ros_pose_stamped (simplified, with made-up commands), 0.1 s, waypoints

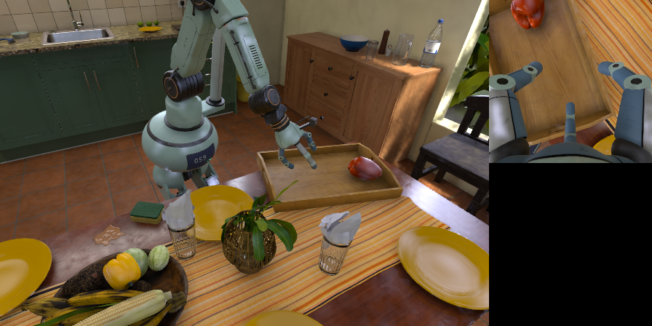R 478 115 910, 44 38 -81, 16 -93 -34, 95, tips 0 -56 147, 48 28 147, -48 28 147. Camera 920 -599 1470, -59 57 -58, 69 72 0
pose: {position: {x: 0.4780, y: 0.1153, z: 0.9100}, orientation: {x: -0.951, y: -0.038, z: -0.240, w: 0.189}}
gripper: {position: 0.0950}
thumb: {thumb_x: 0.0000, thumb_y: -0.0557, thumb_z: 0.1469}
index: {index_x: 0.0481, index_y: 0.0276, index_z: 0.1465}
middle: {middle_x: -0.0480, middle_y: 0.0275, middle_z: 0.1466}

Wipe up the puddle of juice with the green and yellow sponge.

pose: {position: {x: 0.4504, y: 0.0725, z: 0.9100}, orientation: {x: -0.965, y: 0.027, z: -0.212, w: 0.151}}
gripper: {position: 0.0955}
thumb: {thumb_x: 0.0000, thumb_y: -0.0560, thumb_z: 0.1469}
index: {index_x: 0.0484, index_y: 0.0277, index_z: 0.1465}
middle: {middle_x: -0.0485, middle_y: 0.0276, middle_z: 0.1462}
